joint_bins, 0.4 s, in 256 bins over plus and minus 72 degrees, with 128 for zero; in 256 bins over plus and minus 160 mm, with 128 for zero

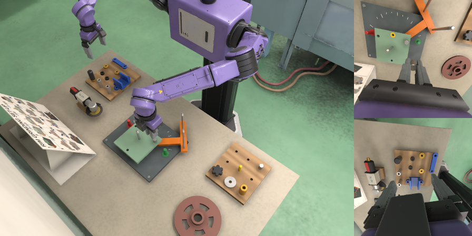R joints 152 74 34 115 71 108 -106, 432 -360 1021, 0 0 -100, -97 -26 0, 94. L joints 122 24 52 72 -25 -95 64, 596 173 1028, -2 0 -100, -1 100 0, 17. Torso joints 741. Base. Camera 939 661 1965, -40 -40 -82, -67 74 -4

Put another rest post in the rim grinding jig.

128 128 128 128 128 128 128 255 100 93 129 71 134 121 118 0 128 128 128 128
